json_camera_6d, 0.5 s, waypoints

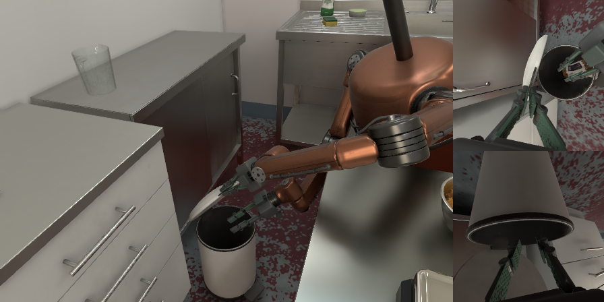R 33 295 1263, -80 55 23, 23 63 -74, 38. L -1 141 1125, -57 42 70, 55 83 -5, 5. Camera 1316, -6 -83 -56
{"right": {"position": [0.033, 0.295, 1.263], "rotation": [0.554, 0.540, 0.634, 0.228, 0.634, -0.739], "gripper": 0.038}, "left": {"position": [-0.001, 0.141, 1.125], "rotation": [0.608, -0.357, 0.710, 0.551, 0.833, -0.053], "gripper": 0.005}}

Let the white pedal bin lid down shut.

{"right": {"position": [0.060, 0.197, 1.191], "rotation": [0.310, 0.662, 0.683, 0.211, 0.652, -0.728], "gripper": 0.000}, "left": {"position": [-0.001, 0.140, 1.124], "rotation": [0.606, -0.361, 0.709, 0.542, 0.839, -0.036], "gripper": 0.000}}
